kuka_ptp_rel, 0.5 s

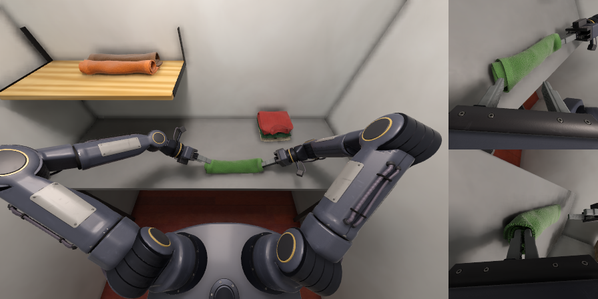R joints 23 40 -3 100 39 64 115, 439 -193 841, 0 83 -56, -24 54 80, 5. L joints 50 42 60 114 -15 37 -18, 426 92 901, 8 -72 -69, -50 -62 60, 66. Torso joints 461. Base. Head 0 52. Camera 48 0 1468, 61 0 -79, 0 -100 0

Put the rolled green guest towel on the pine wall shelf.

R: GRIP(0.0)
L: PTP_REL {A1 -19.29, A2 -10.53, A3 -9.78, A4 7.71, A5 -23.98, A6 -10.57, A7 -5.54}
L: GRIP(76.8)
